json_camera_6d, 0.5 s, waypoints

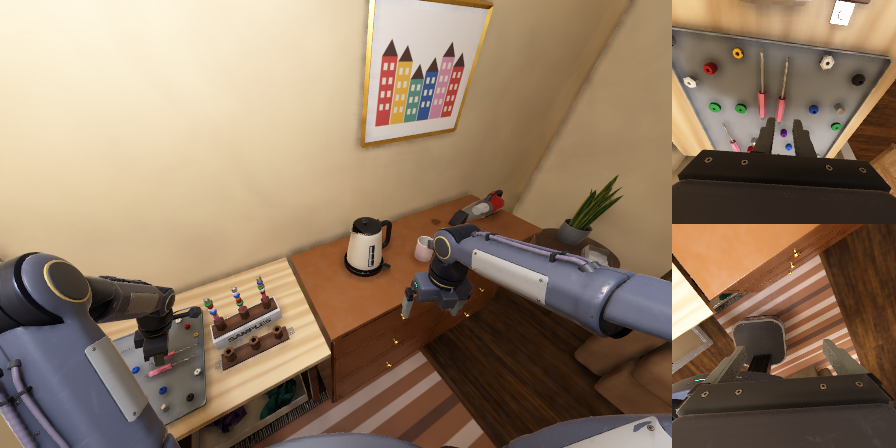R 232 215 555, 0 80 60, 100 -3 4, 110. L -501 377 639, -27 86 44, 49 51 -71, 25. Base. Camera 1567, 0 -80 -60
{"right": {"position": [0.232, 0.215, 0.555], "rotation": [-0.050, -0.598, 0.800, 0.999, -0.033, 0.038], "gripper": 0.110}, "left": {"position": [-0.501, 0.377, 0.639], "rotation": [0.832, -0.024, 0.555, 0.487, 0.512, -0.708], "gripper": 0.025}, "base": [0.000, 0.000, 0.000]}

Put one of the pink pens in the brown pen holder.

{"right": {"position": [0.232, 0.215, 0.556], "rotation": [-0.050, -0.598, 0.800, 0.999, -0.034, 0.038], "gripper": 0.110}, "left": {"position": [-0.509, 0.411, 0.663], "rotation": [0.855, -0.002, 0.519, 0.440, 0.532, -0.723], "gripper": 0.025}, "base": [0.000, 0.000, 0.000]}
